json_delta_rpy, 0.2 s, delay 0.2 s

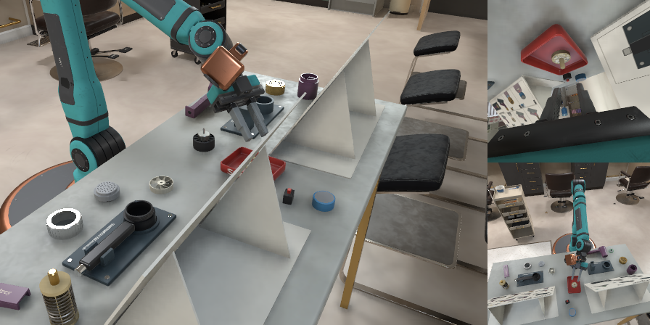R 606 -294 89, 57 -54 -63, 69 72 0, 30. Camera 726 -1110 537, -14 83 -54, 98 19 4

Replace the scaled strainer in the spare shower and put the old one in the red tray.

{"arm": {"position": {"x": -20.4, "y": 41.0, "z": 6.5}, "rotation": {"roll": 0.4, "pitch": 0.2, "yaw": 1.6}}}
